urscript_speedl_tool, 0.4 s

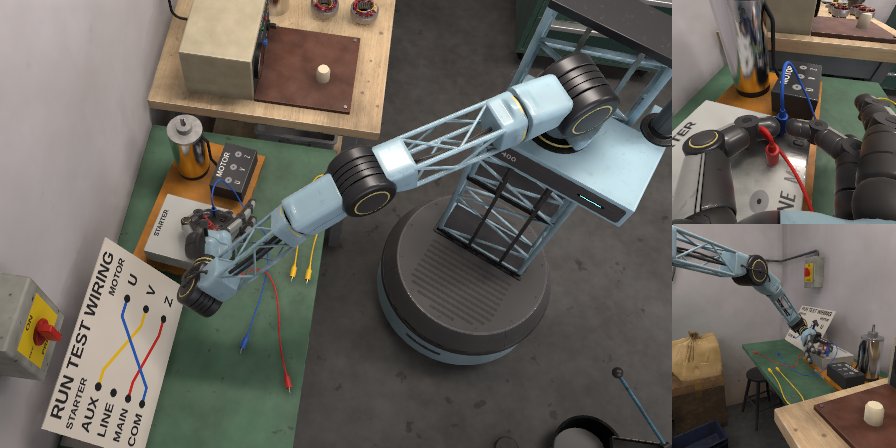R -208 1594 805, 1 35 94, 100 0 -1, 6, tips 0 -17 159, 30 95 177, 0 12 161, -30 95 176. Base. Camera 1690, 6 90 44, 100 -6 0

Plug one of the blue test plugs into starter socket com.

speedl(in_tool([-0.009, 0.000, 0.003, 0.00, 0.00, 0.00]), a=5)
rq_move(255)
set_thumb([0.000, 0.000, 0.000])
set_index([0.000, 0.000, 0.000])
set_middle([0.000, 0.000, 0.000])
set_ring([0.000, 0.000, 0.000])
set_base([0.000, 0.000, 0.000])
